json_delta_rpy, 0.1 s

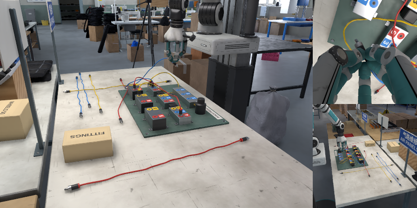R 347 175 182, 1 -10 -100, 87 -48 6, 7, tips 0 -12 147, 12 -4 148, 7 9 147, -7 9 147, -12 -4 147. Base. Camera 817 1245 437, -31 -87 -39, -94 33 0

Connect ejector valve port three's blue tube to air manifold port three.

{"arm": {"position": {"x": -1.0, "y": 12.4, "z": -13.6}, "rotation": {"roll": -1.0, "pitch": -3.6, "yaw": -1.5}, "grip": 0.00}}
